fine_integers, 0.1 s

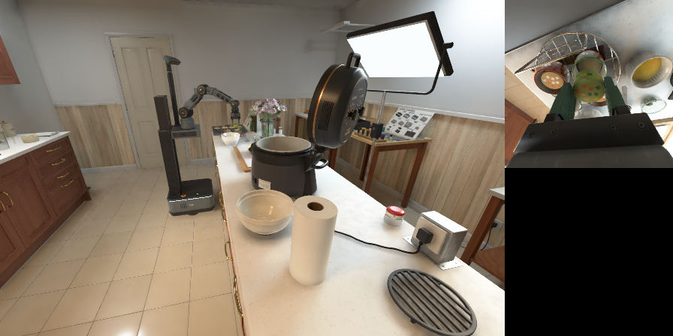R 530 -266 129, 0 1 -100, 99 -17 0, 48. Base. Camera 204 -2320 545, 21 89 -40, 97 -24 -1
53033,-26608,12896,-24021,-20190,-78,4763,0,0,0

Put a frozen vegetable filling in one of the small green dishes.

53105,-26848,10998,-24060,-20227,-59,4531,2,0,6
